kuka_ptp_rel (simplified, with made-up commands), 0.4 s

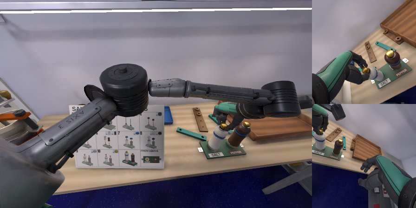R joints 104 116 -77 127 92 -74 13, 342 -445 270, -1 -1 -100, 100 -1 -1, 28, tips 15 25 125, 24 68 125, 7 68 125, -10 40 66, -22 39 60. L joints 101 -12 -94 75 62 -94 102, 462 -185 181, -1 -1 -100, -97 -26 1, 20, tips 15 -30 125, 23 -64 125, 6 -64 126, -9 -40 66, -21 -39 59. Torso joints 290. Base. Camera 122 19 509, 77 19 -60, 22 -98 -2

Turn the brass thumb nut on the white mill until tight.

R: PTP_REL {A1 -0.03, A2 -0.06, A3 -0.04, A4 -0.10, A5 -0.01, A6 0.03, A7 -0.04}
R: GRIP(27.2)
L: PTP_REL {A1 0.06, A2 -0.35, A3 -0.11, A4 -0.30, A5 -0.04, A6 -0.41, A7 0.21}
L: GRIP(3.0)
L: SET_thumb({thumb_x 0.6, thumb_y -7.0, thumb_z -2.5})
L: SET_index({index_x 0.3, index_y 2.5, index_z -0.5})
L: SET_middle({middle_x 0.1, middle_y 2.1, middle_z -1.2})
L: SET_ring({ring_x 0.0, ring_y 0.0, ring_z -1.1})
